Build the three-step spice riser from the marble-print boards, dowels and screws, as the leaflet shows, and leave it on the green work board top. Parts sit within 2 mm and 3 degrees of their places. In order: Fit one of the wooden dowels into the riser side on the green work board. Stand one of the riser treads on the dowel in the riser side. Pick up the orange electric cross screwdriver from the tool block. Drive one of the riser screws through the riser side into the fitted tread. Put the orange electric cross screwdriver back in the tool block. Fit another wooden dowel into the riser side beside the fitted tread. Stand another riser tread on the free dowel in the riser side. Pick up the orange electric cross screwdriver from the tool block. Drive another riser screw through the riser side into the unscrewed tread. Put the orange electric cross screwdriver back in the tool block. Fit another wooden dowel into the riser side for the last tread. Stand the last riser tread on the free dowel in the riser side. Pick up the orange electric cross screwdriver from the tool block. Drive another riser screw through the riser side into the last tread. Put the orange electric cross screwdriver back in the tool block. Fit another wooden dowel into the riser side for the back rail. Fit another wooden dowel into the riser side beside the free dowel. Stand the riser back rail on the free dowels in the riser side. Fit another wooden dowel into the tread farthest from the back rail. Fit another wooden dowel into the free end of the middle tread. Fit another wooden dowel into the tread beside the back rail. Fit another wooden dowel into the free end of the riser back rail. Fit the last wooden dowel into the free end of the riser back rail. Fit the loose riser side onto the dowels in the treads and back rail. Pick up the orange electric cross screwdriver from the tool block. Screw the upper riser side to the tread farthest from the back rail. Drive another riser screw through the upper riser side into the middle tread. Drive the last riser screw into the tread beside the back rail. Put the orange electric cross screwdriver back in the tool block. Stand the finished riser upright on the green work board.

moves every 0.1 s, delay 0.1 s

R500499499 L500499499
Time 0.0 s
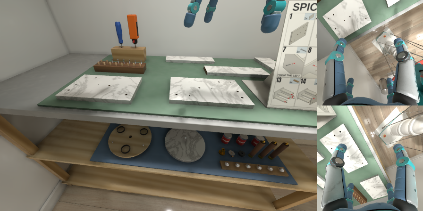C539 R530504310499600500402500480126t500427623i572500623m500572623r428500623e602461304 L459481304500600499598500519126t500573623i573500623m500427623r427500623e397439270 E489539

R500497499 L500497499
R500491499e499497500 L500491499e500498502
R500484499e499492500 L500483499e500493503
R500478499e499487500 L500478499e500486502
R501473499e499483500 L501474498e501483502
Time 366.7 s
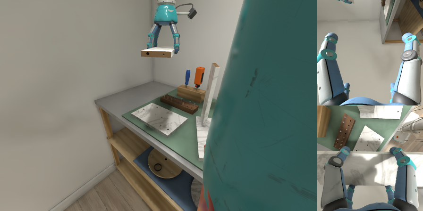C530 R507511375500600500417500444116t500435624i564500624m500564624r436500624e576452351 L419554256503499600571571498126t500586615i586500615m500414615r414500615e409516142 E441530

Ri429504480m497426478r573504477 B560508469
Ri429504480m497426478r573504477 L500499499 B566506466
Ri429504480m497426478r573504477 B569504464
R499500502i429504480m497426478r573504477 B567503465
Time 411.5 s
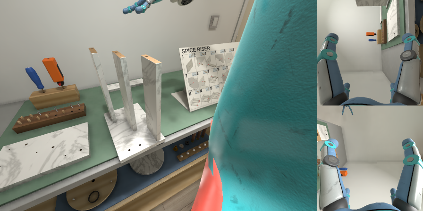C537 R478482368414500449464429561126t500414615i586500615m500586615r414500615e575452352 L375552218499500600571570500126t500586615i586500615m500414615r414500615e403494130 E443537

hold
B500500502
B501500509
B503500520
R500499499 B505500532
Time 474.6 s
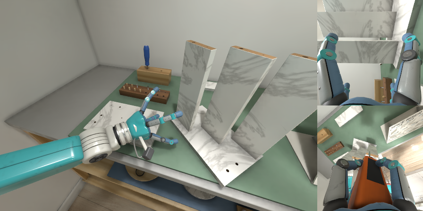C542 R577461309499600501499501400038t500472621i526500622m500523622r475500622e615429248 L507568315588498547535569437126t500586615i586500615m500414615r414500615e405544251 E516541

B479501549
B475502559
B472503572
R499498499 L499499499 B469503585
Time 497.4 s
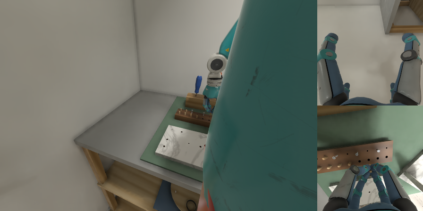C530 R563576367512599497525494403004t500492623i509500624m500509623r492500623e581457349 L418572256477498597569570518126t500586615i586500615m500414615r414500615e454549141 E441530

hold
hold
R495499496t500510494i485500491m501486492r512500493
R489499491t500513492i480500487m501481489r516500490
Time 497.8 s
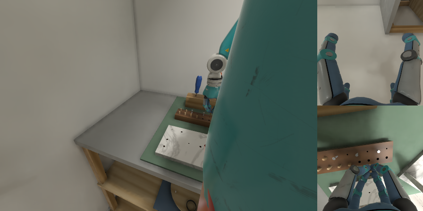C530 R563576368512599497525494403003t500492623i509500624m500509623r492500623e581457349 L418572256477498597569570518126t500586615i586500615m500414615r414500615e454549141 E441530

R481499483i479500487m501481488r517500490
R472499476m501481488
R464499470m501481488
R459499465e481508510
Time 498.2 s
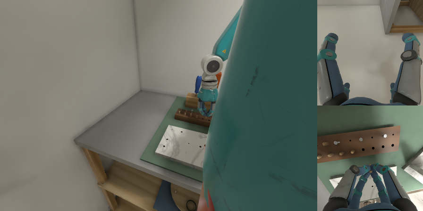C530 R553576360512599497525494403002t500493623i508500624m500509623r493500622e580458350 L418572256477498597569570518126t500586615i586500615m500414615r414500615e454549141 E441530

R458499464
R459499466
R461500466499501500500
R461499466
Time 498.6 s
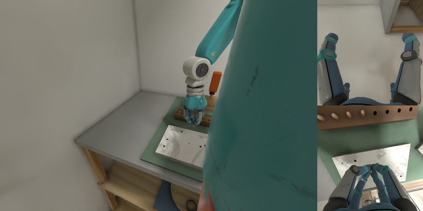C530 R535576345512599497525494403002t500493623i508500624m500509623r493500623e571462355 L418572257477498597569570518126t500586615i586500615m500414615r414500615e454549141 E441530

R461499466
R460499466e461517509
R459499465e455518507
R458499464
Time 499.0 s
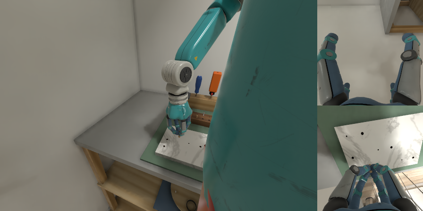C530 R518576330512599497525494403002t500493623i508500624m500509623r493500622e557470359 L418572256477498597569570518126t500586615i586500615m500414615r414500615e454549141 E441530

R462499468
R468499473
R479499481499500500500
R487499488
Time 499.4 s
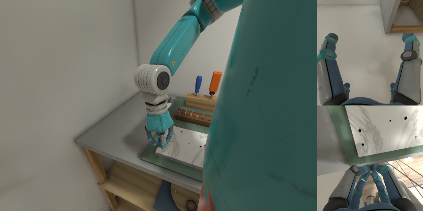C530 R502576317512599497525494403002t500493623i508500624m500509623r493500622e538478360 L418572256477498597569570518126t500586615i586500615m500414615r414500615e454549141 E441530

R494499495
R499499498m501481488
Rm501481488
Rm501481488
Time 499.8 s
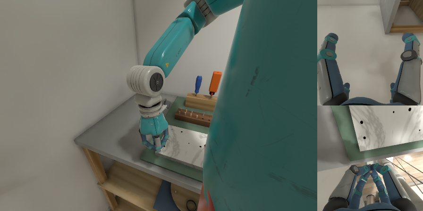C530 R500576315512599497525494403002t500493623i508500624m500509623r493500622e534480359 L418572256477498597569570518126t500586615i586500615m500414615r414500615e454549141 E441530

Rm501481488
Rm501481488 B495501496
Rm501481488 B486501490
R503498499m502481488 B477500484
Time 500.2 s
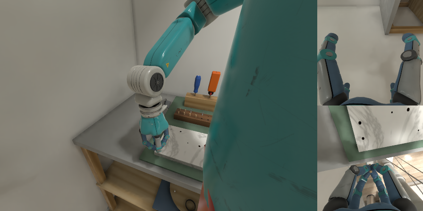C530 R500576315512599496525493403002t500493623i508500624m500509623r493500622e534480359 L418572256477498597570569518126t500586615i586500615m500414615r414500615e455548140 E441530

Rm502481488 B468499481
Rm502481488 L503498499 B460499473
Rm502481488 B452499464
R502499500m502481488 B445499456
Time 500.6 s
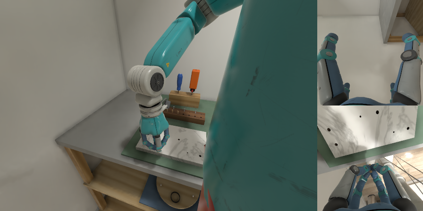C530 R500576315512599496525494403002t500493623i508500624m500509623r493500622e531480361 L419572257477498597569570518126t500586615i586500615m500414615r414500615e453549141 E441530

Rm502481488 L502498499 B440498449
Rm502481488 B436498442
Rm502481488 L501499500 B433498436
R500499500m502481488 B431499430
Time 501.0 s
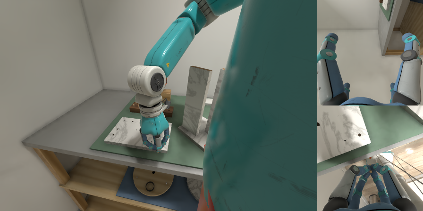C530 R500576315512599496525494403002t500493623i508500624m500509623r493500622e529480362 L418572257477498597569570518126t500586615i586500615m500414615r414500615e452549142 E441530

Rm502481488 B433499429
R500499500t501512493m502481488 L499499500 B433499424
Rt501512493m502481488 B437499425
Rt501512493m502481488 B441500425
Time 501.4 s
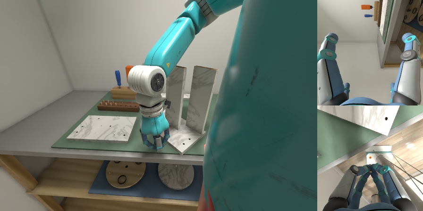C530 R500576315512599496525494403002t500493623i508500624m500509623r493500623e529480362 L418572257477498597569570518126t500586615i586500615m500414615r414500615e452549142 E441530

Rt501512493m502481488 B448500429
Rt501512493m502481488 B455500435
Rt501512493m502481488 B462500444
Rt501512493m502481488 B470500453
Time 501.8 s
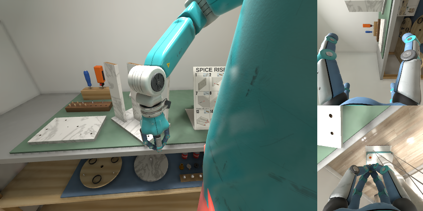C530 R500576315511599496525494403002t500493623i508500624m500509623r493500622e531480361 L418572257477498597569570518126t500586615i586500615m500414615r414500615e453549142 E441530

Rt501512493m502481488 B480500460
R498499501t501512493m502481488 B490500469
Rt501512493m502481488 L498500501
R498499500t501512493m502481488
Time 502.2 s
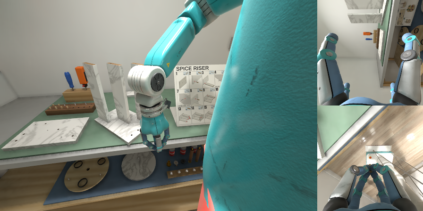C530 R500576315511599496525494403002t500493623i508500624m500509623r493500622e534480360 L418572257477498597569570518126t500586615i586500615m500414615r414500615e454549141 E441530

R499499498t501512493i479500487m502481488
Rt501512493m502481488 L502498498
Rt501512493m502481488
Rt501512493m502481488
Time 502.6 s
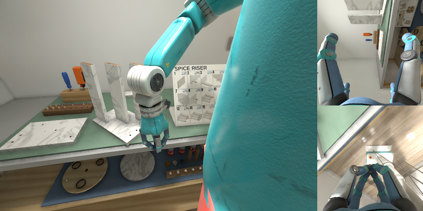C530 R500576315512599497525494403002t500493623i508500624m500509623r493500623e534480360 L418572257477498597569570518126t500586615i586500615m500414615r414500615e454549141 E441530

Rt501512493m502481488
Rt501512493m502481488
Rt501512493m502481488
Rt501512493m502481487
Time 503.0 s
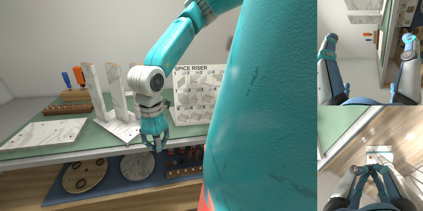C530 R500576315512599496525494403002t500493623i508500624m500509623r493500623e535480359 L418572256477498597569570518126t500586615i586500615m500414615r414500615e454549141 E441530

R500499500t501512493m502481487
R498499501500498500500t501512493m503481487
R496500502500495500500t501512493m503481488
R494500504500493500500t501512493m503481488e500504500
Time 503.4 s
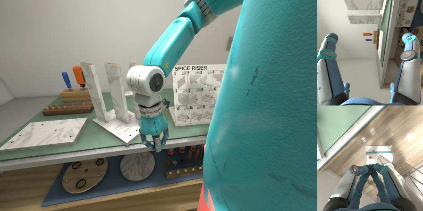C530 R499576316512599497527494404002t500493623i508500624m500508623r493500623e534480359 L418572256477498597569570518126t500586615i586500615m500414615r414500615e454549141 E441530

R492500506500490500500t501512493m503481488e500507499
R490501508500487500500t501512493m503481488e499507499
R487502509500484500500t501512493m503481488e497507499
R485502510500482500500t501512493i479499486m503481488e496509498
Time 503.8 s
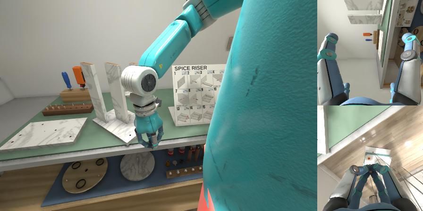C530 R495577319512599499543493410002t500493623i508500624m500508623r493500623e534482359 L418572256477498597569570518126t500586615i586500615m500414615r414500615e454549141 E441530

R483501512501480500500t501512493m503481488e496510498
R482501515501478501500t501512493m503481488e498511498
R483501516500476501500t501512493m503481488e500511498
R483501518500475500500t501512493m503481488e501512498
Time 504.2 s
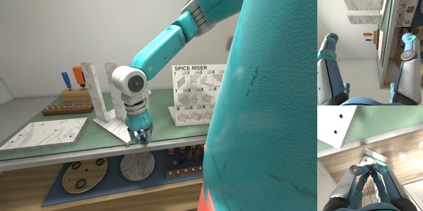C530 R488578325512599503568494427002t500493623i508500624m500508623r493500623e532486358 L418572257477498597569570518126t500586615i586500615m500414615r414500615e454549141 E441530

R483500519500475500500t501512493m503481488r516499490e502512498
R484500520500474500500t501512493i479499486m503481488r516499490e503512498
R486500521501474501500t501512493i479499486m503481488r516499490e504514497
R488500521501474501500t501512493i479499486m503481488r516499490e507512498
